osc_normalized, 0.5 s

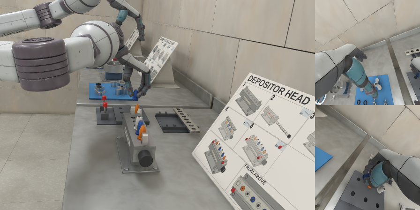R 774 -318 89, 0 0 -100, 94 -33 0, 9, tips 22 41 153, 33 71 154, 9 70 155. L 820 -126 297, 0 0 -100, -100 0 0, 119, tips 21 13 152, 30 -130 154, 6 -130 154. Camera 207 -1337 399, 53 80 -29, 84 -53 9

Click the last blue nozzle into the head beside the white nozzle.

[-0.286, -0.542, 0.231, 0.000, 0.000, 0.000, 1.00, 0.000, 0.000, 0.000, 0.000, 0.000, 0.000, 0.000, 0.000, 0.000, 0.000, -0.001, 0.000, 0.000, 0.000, 0.000, -1.00, 0.000, 0.000, 0.000, 0.000, 0.000, 0.000, 0.000, 0.000, 0.000]
